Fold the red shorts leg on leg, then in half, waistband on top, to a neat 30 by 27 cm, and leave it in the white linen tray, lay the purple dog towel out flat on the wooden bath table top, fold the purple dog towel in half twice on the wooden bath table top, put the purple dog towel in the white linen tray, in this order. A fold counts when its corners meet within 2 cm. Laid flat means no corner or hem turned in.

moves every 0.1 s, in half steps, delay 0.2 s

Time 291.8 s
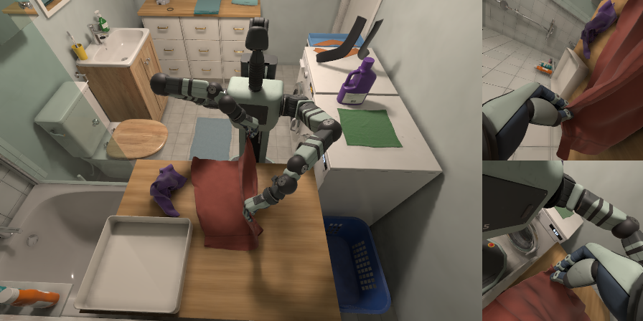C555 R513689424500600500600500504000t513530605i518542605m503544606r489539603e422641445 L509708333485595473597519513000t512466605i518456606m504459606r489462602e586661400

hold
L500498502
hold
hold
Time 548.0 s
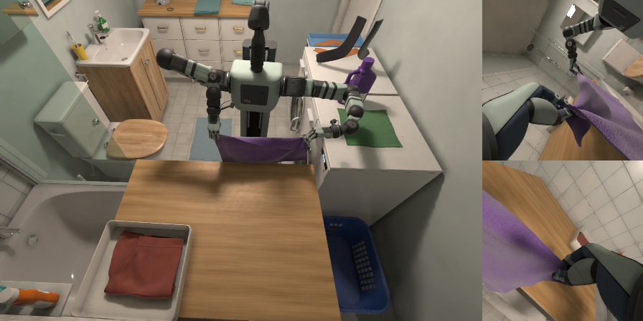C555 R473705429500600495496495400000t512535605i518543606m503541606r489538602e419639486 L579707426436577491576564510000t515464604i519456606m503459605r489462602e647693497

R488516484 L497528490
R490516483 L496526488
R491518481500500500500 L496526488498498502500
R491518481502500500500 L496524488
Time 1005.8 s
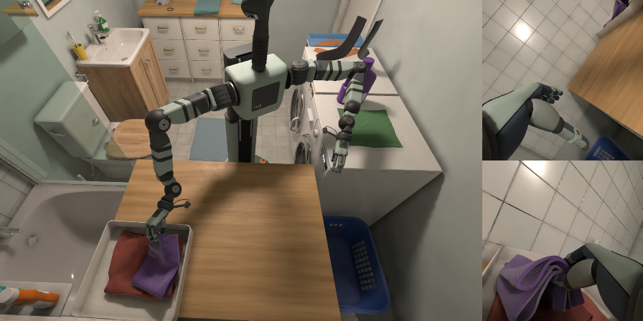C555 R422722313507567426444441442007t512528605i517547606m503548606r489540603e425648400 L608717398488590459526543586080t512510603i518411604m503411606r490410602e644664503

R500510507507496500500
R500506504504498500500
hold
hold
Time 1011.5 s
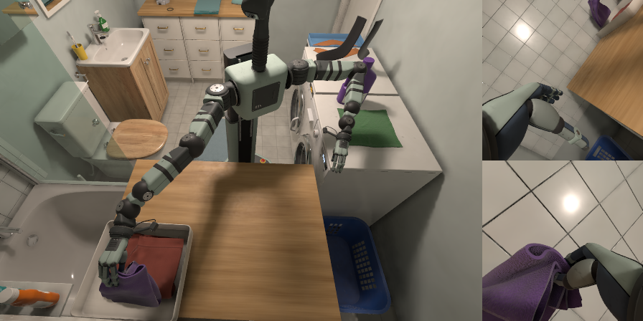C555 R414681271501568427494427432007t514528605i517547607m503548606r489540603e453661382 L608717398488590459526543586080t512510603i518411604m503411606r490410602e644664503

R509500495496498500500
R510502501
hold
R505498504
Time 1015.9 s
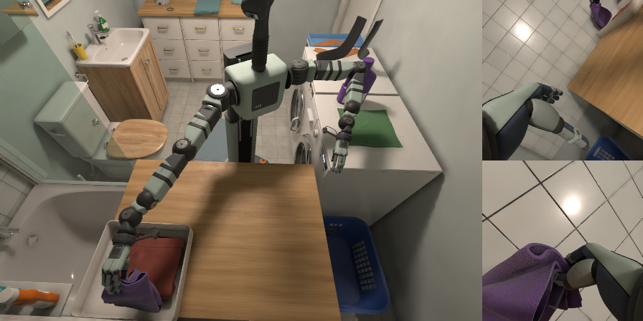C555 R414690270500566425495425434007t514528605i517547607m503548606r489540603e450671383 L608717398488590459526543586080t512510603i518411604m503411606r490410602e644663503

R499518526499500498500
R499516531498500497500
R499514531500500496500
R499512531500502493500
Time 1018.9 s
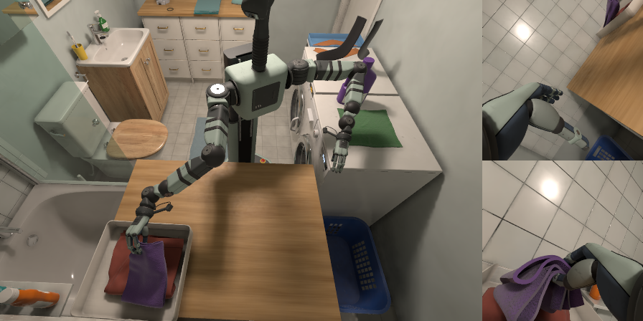C555 R414710301516561422460432439007t512528605i517547607m503548606r489540603e475671378 L608717398488590459526543586080t512510603i518411604m503411606r490410602e644663503

R500516521502502496500
R500516521503504498500
R502518520503504498500
R502518520503502498500
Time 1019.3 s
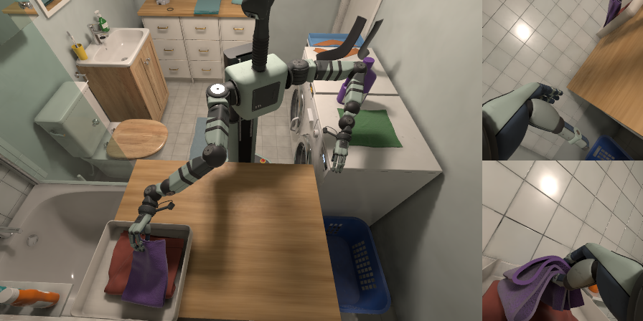C555 R414713305516562423458434438007t512528605i517547607m503548606r489540603e476671378 L608717398488590459526543586080t512510603i518411604m503411606r490410602e644663503

R502518520503502498500
R501518518506500499500
R500516516512498500500
R500518516513498502500
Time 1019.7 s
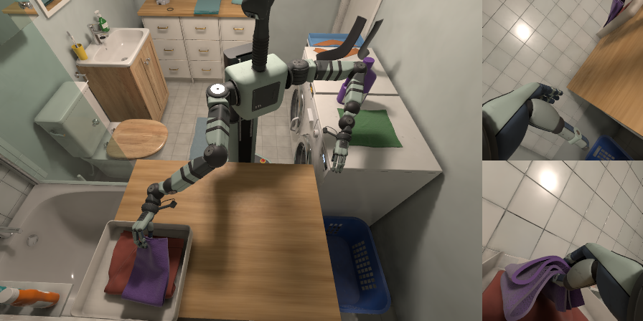C555 R414718309515564425456436437007t512528605i517547607m503548606r489540603e477672378 L608717398488590459526543586080t512510603i518411604m503411606r490410602e644663503

R499518514514498504500
R498516513513496502500
R500514512510496501500
R501510509508498502500
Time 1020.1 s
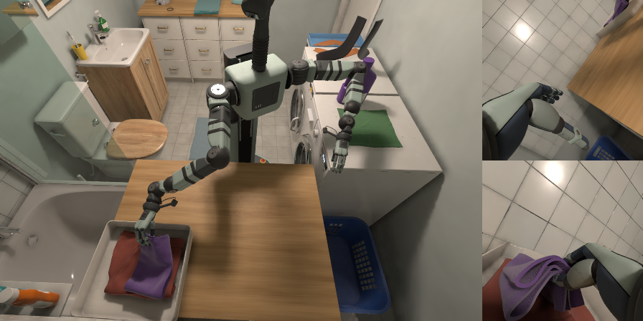C555 R414722312515572432458442430007t512528605i517547606m503548606r489540603e480678379 L608717398488590459526543586080t512510603i518411604m503411606r490410602e644663503

R500508507507498500500
hold
R499500503501500502500
hold
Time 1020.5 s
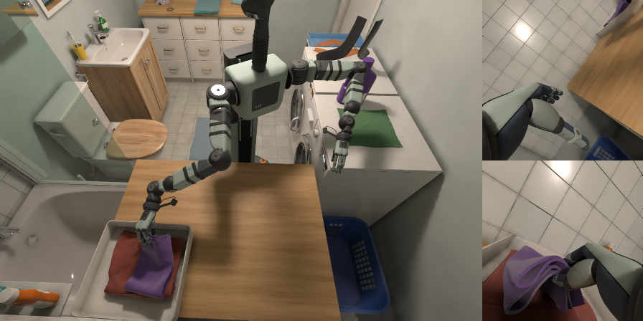C555 R414725313516576437460446426007t512528605i517547606m503547606r489540603e480681380 L608717398488590459526543586080t512510603i518411604m503411606r490410602e644663503

hold
R499498503
R498498504502498503500
R496500505506496506500
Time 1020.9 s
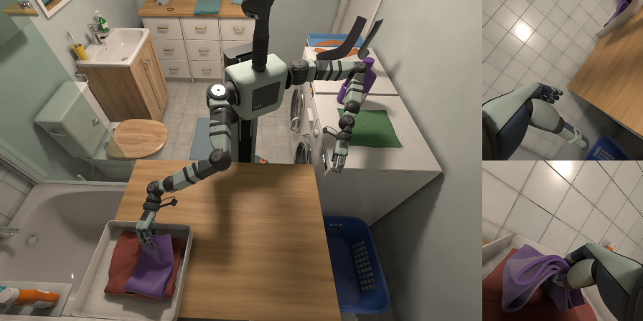C555 R414725313515576437460446426007t512528605i517547606m503547606r489540603e480681380 L608717398488590459526543586080t512510603i518411604m503411606r490410602e644663503

R497502506506496506500
R495504507507496508500
R495504507508496509500
R495504507509494511500
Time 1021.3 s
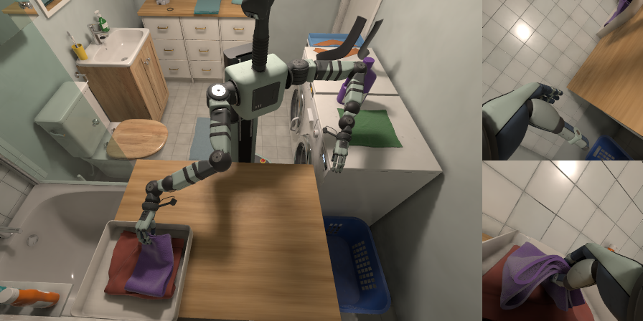C555 R413726314514579440465447423007t512528606i517547606m503547606r489540603e480683381 L608717398488590459526543586080t512510603i518411604m503411606r490410602e644663503

R495504507509494511500
R495504507508496509500
R494504506508496509500
R494506506509494511500
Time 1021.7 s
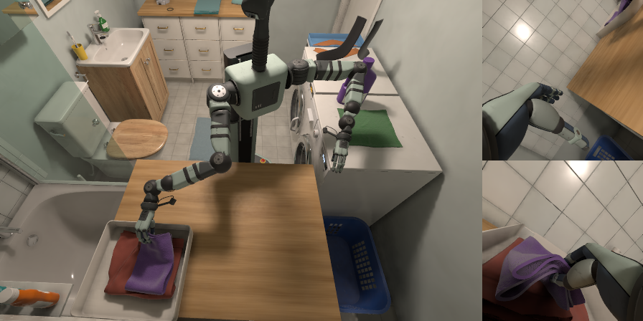C555 R412728315509584446473450418007t513528606i517547606m503547606r489540603e480688382 L608717398488590459526543586080t512510603i518411604m503411606r490410602e644663503

R497504506509494511500
R497504506507496512500
R497506506507496512500
R497506506509496511500
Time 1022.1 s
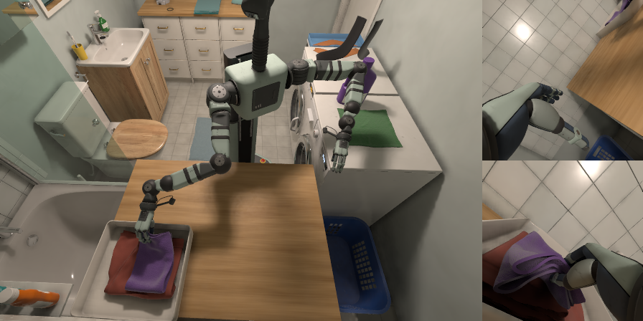C555 R411730317503587452480453414007t513528606i517547606m503547606r489540603e480692384 L608717398488590459526543586080t512510603i518411604m503411606r490410602e644663503

R497506506508496509500
R497504506508496509500
R499504505507496508500
R498502504506498506500
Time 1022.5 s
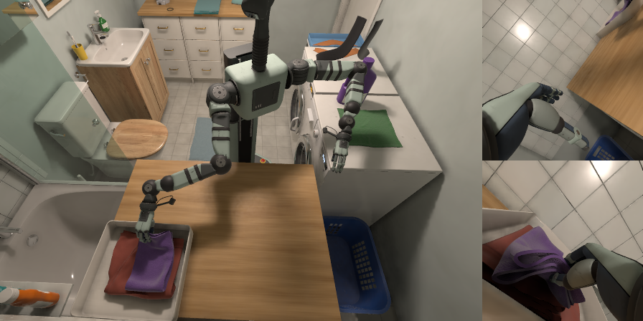C555 R410731318498590457487457411007t513528606i517547606m503547606r489540603e479696386 L608717398488590459526543586080t512510603i518411604m503411606r490410602e644663503

R498500504503498505500
R499500503
hold
hold
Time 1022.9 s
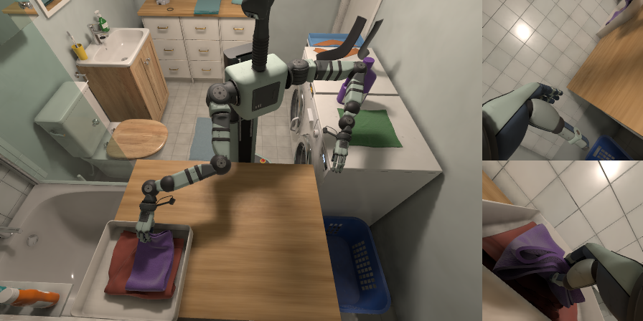C555 R410732318495591459490459409007t513528606i517547606m503547606r489540603e479698387 L608717398488590459526543586080t512510603i518411604m503411606r490410602e644663503

hold
R499496503
R499494503502500499500t501518493i500491496m500496498r500502500
R500494500t500504498i501503499m500506500r500510500e497510506
R500494500t499491499i501514499m500514500r499518500
Rt499488499i501516499m501515500r500518500
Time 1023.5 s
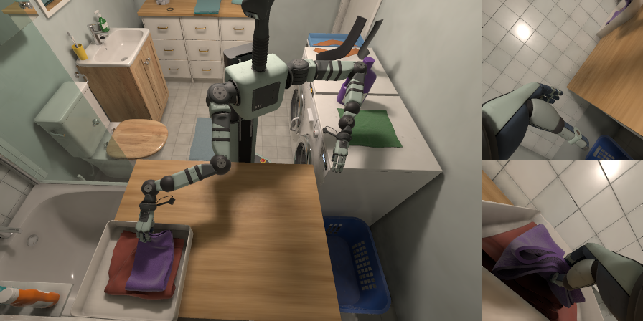C555 R410732318495592460489460409008t513527605i517548606m503549606r489543603e479698387 L608717398488590459526543586080t512510603i518411604m503411606r490410602e644663503

Rt499487499i500515499m501513499r501511499
Rt500493500i500507500m500505500r501508499
Rt500498500i500501500m500501500
Rr500504500
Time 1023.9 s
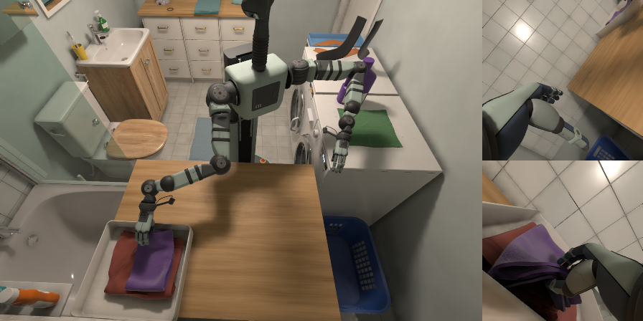C555 R410731318495592460489460409037t512515604i518565605m504564605r489560602e479699387 L608717398488590459526543586080t512510603i518411604m503411606r490410602e644663503

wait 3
Ri500507500m500506501r500507501
Rm500507501r501507501
Ri500507500m500507501r500507500
Ri500508500m500508501r500507500
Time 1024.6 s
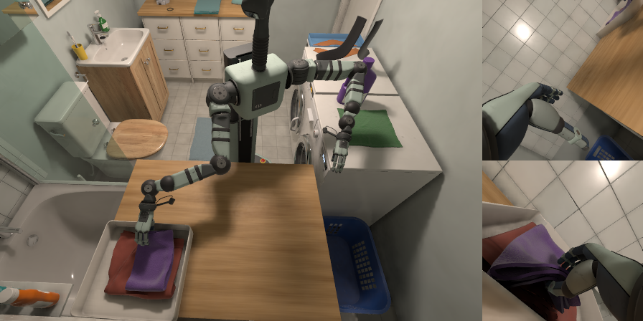C555 R410731318495592460489460409037t513515605i518565605m503564606r489565602e479699387 L608717398488590459526543586080t512510603i518411604m503411606r490410602e644663503

Ri500508500m500508501r500507500
Ri500508499m500508500r500507500
Ri500508499m500508500r500508499
Ri500507499m500508500r500508499
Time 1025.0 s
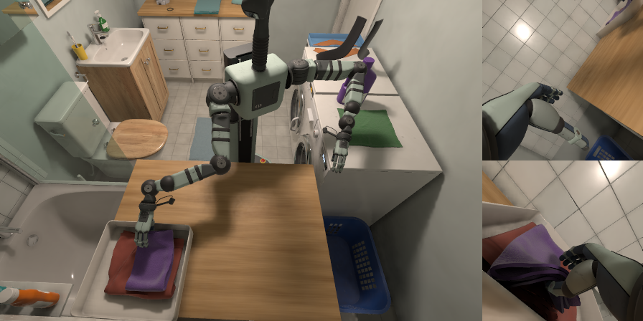C555 R410731318495592460489460409049t513515604i518576605m503576607r490576603e479699387 L608717398488590459526543586080t512510603i518411604m503411606r490410602e644663503

Ri500507498m500508499r499507499
Ri501507498m500508499r499507498
Ri501507498m500508499r499507498
Rm500508498r500507498
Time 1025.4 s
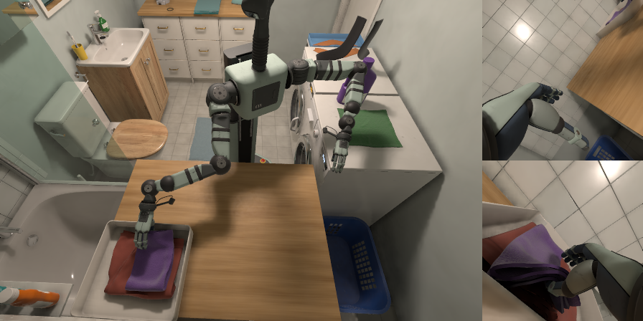C555 R410731318495592460489460409058t512515604i518585604m503586607r489585602e479699387 L608717398488590459526543586080t512510603i518411604m503411606r490410602e644663503

Ri500503499m500508498r500506498
Ri500503500m500508498r500505499e501490495
Ri500502500m500508498r500504499e503480489
Ri500502499m500506498e502476487
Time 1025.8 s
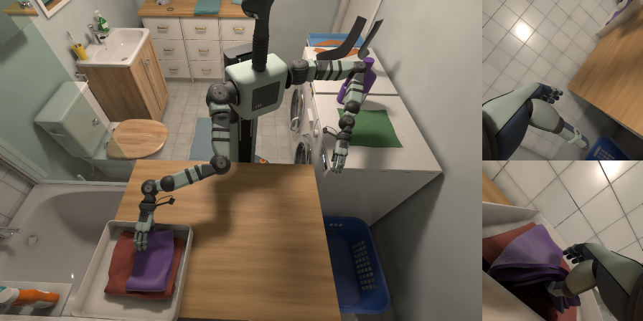C555 R410731318495592460489460409065t512515605i519591602m503594605r489592600e479699387 L608717398488590459526543586080t512510603i518411604m503411606r490410602e644663503

Ri500505498m500504498r500503499e500476488
R499496505i500504499
R498492508
R499490510i500503498r500502500
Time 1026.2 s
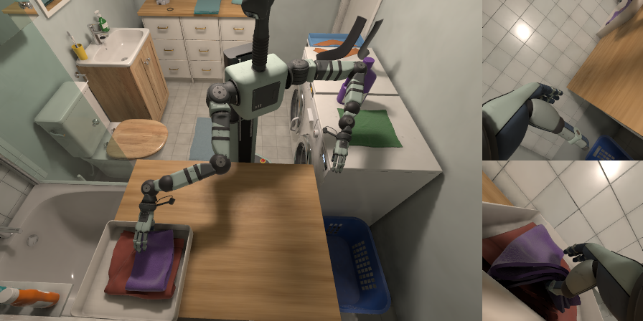C555 R410731318496591460490460409072t512515605i519596601m503603602r489597599e479693384 L608717398488590459526543586080t512510603i518411604m503411606r490410602e644663503

R503488512
R504486514r500502500
R503484517r500502499
R502484520
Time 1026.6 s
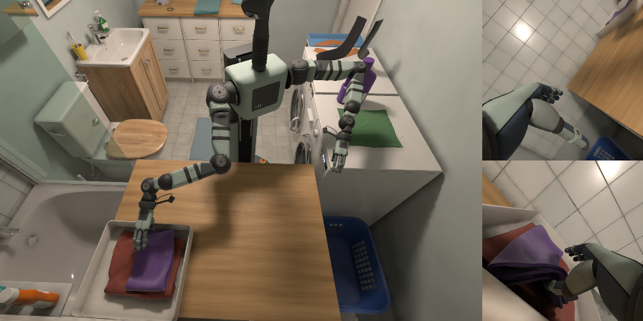C555 R410729320495592460489460409073t512515604i519598600m503604602r489600598e480694385 L608717398488590459526543586080t512510603i518411604m503411606r490410602e644663503

R501486518
R501486518
R502484520
R502484520
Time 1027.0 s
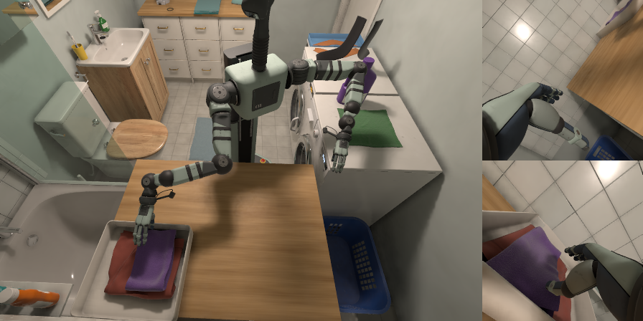C555 R410726323495592460489460409073t512515604i519597601m503604602r488601597e481696386 L608717398488590459526543586080t512510603i518411604m503411606r490410602e644663503

R501486518
R501486518
R500484516
R500482516
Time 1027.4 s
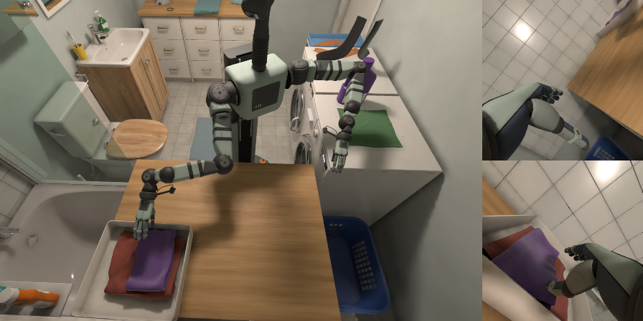C555 R410723327495592460489460409073t512515604i519597601m503604602r488601597e482697387 L608717398488590459526543586080t512510603i518411604m503411606r490410602e644663503

R500482516
R501482513
R503482512
R500482512
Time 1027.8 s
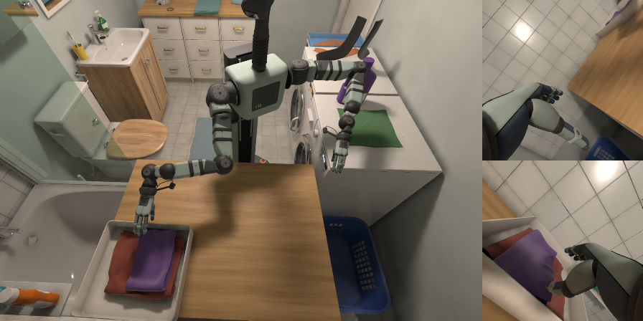C555 R411720330495592460489460409073t512515604i519598600m503604602r488601597e481700388 L608717398488590459526543586080t512510603i518411604m503411606r490410602e644663503

R501484509
R500486507
R500490507
hold
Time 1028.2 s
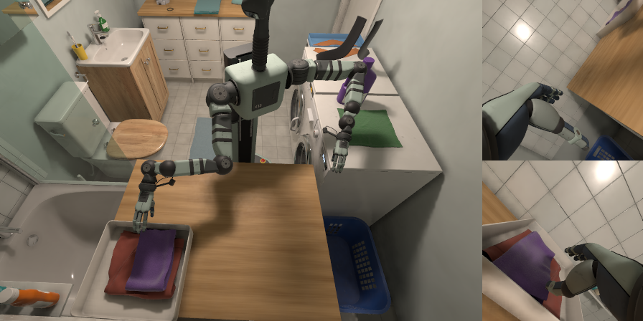C555 R411716332495592460489460409073t512515604i519598600m503604602r488601597e481701389 L608717398488590459526543586080t512510603i518411604m503411606r490410602e644663503

hold
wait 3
R498500501
hold
hold
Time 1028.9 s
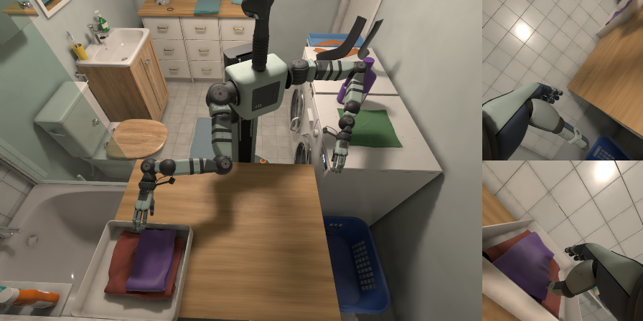C555 R411716333495592460489460409073t512515604i519598600m503604602r488601597e480702389 L608717398488590459526543586080t512510603i518411604m503411606r490410602e644663503

Ri500503498
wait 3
Re491492493
Re488486491
Re488486491
Re488484491
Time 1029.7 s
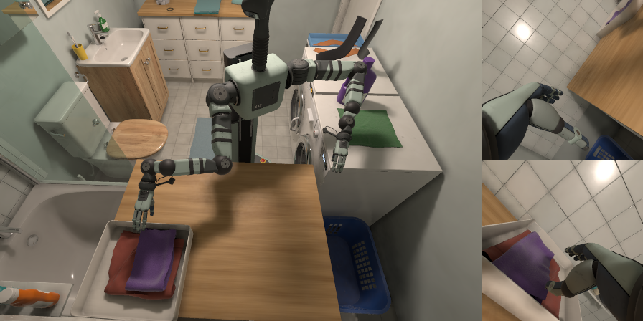C555 R411716333495592460489460409073t512515604i519598600m503604602r488601597e479700388 L608717398488590459526543586080t512510603i518411604m503411606r490410602e644663503

Re487480489
R498498501e488478488
R498498501500500500500e487474486
Re489468485
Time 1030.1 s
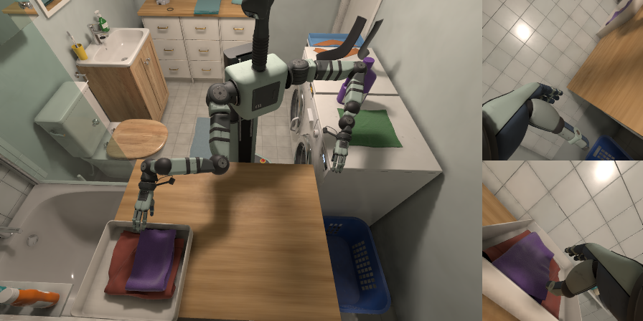C555 R411716333495592460489460409073t512515604i519598600m503604602r488601597e476696386 L608717398488590459526543586080t512510603i518411604m503411606r490410602e644663503

Re488462484
R499500503e492456482
R498500504e492448482
Re493440481
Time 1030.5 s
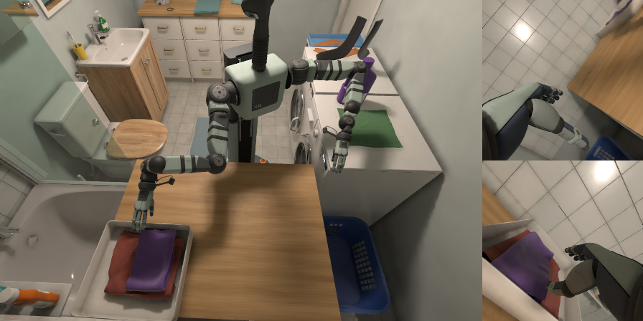C555 R411716332495592460489460409073t512515604i519598600m503604602r488601597e473688382 L608717398488590459526543586080t512510603i518411604m503411606r490410602e644663503

R498498504500502500500e497434483
Re497430488
R500498504e494428490
R499500505e487426494
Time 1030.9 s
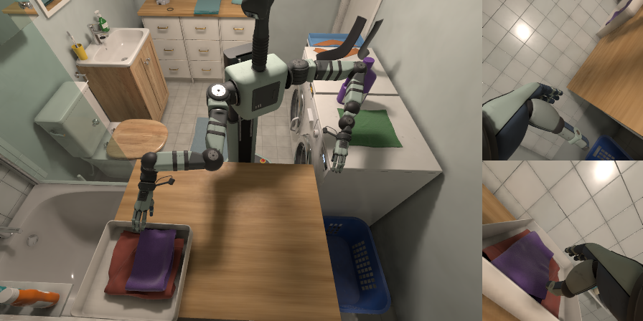C555 R411716332495591460489460409073t512515604i519598600m503604602r488601597e472674379 L608717398488590459526543586080t512510603i518411604m503411606r490410602e644663503

R499500505502500499500e483424503
Re479426503
R499500503e480430509
Re473430513
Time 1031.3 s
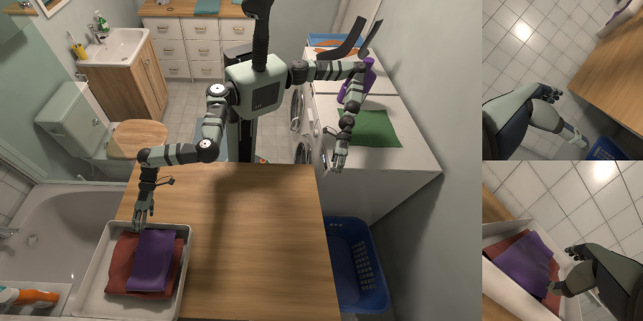C555 R411716333496592460489460409073t512515604i519598600m503604602r488601597e468658378 L608717398488590459526543586080t512510603i518411604m503411606r490410602e644663503

R500500504e469432518
Re465434523
R502498503502500499500e461438528
R501500502e444424540
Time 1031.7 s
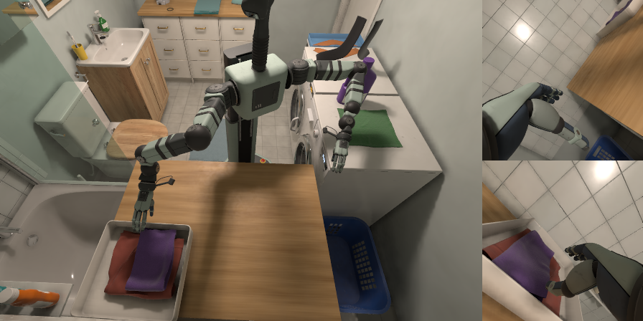C555 R411716333495591460490459409073t512515604i519599600m503604602r488601597e462645381 L608717398488590459526543586080t512510603i518411604m503411606r490410602e644663503

R499498503502502499500t500483500i499482505m500477503r501480505e463448531
R490494503506504499500t500480500i499485505m500482503r501483505e489478513
R483490498511506498500t500479499i499491504m500489502r501491503e502490503
R472486496512508497500t500486498i500503500m500502500r500503501
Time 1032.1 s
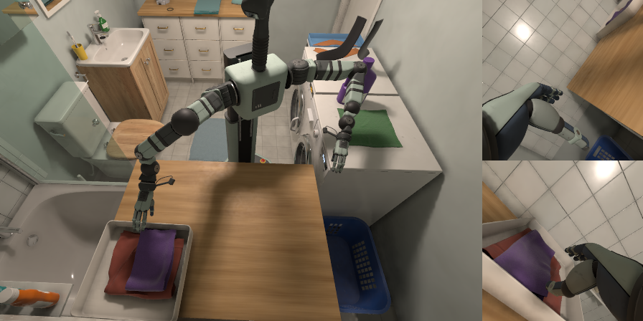C555 R410716333495592461488461409071t512508605i518590603m503592605r489591601e453634388 L608717398488590458526543586080t512510603i518411604m503411606r490410602e644663503

R464484493514512496500r500504500
R456486496519514496500m500502500
R451486496520514495500
R450490494520514495500
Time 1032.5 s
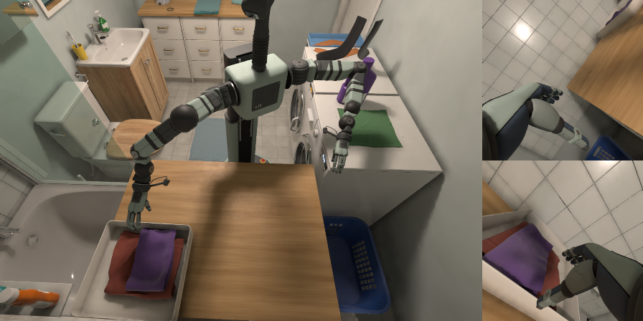C555 R403713331495596472481471406081t512490603i518589604m503589605r489590602e453633388 L608717398488590459526543586080t512510603i518411604m503411606r490410602e644663503

R448494494520514495500
R448496494519516493500
R448498494519518493500
R446500495519516493500
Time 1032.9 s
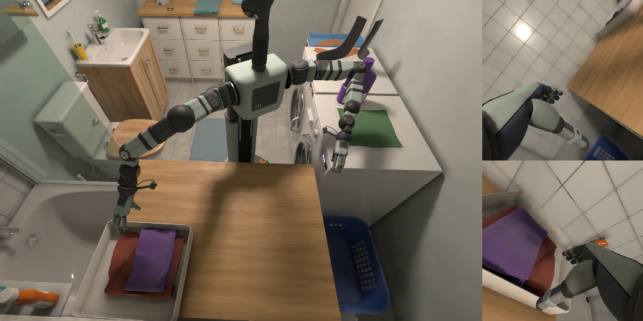C555 R392712330497599488470488405081t512489603i518589604m503590605r489590602e448635389 L608717398488590459526543586080t512510603i518411604m503411606r490410602e644663503

R449502495518514492500
R454504497515514494500
R464504498511512496500
R474502499509508495500
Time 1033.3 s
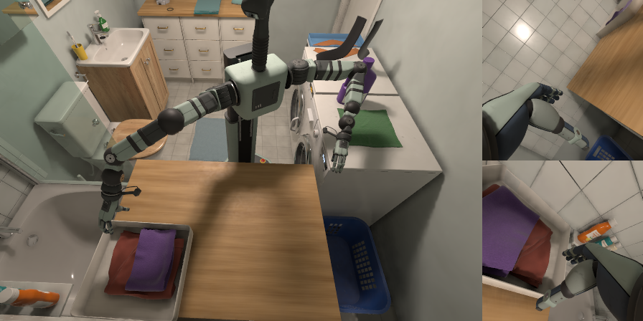C555 R381713329502600503458504409081t512489603i518589604m503590605r489590602e436643393 L608717398488590459526543586080t512510603i518411604m503411606r490410602e644663503

R484498500505504497500
hold
hold
hold
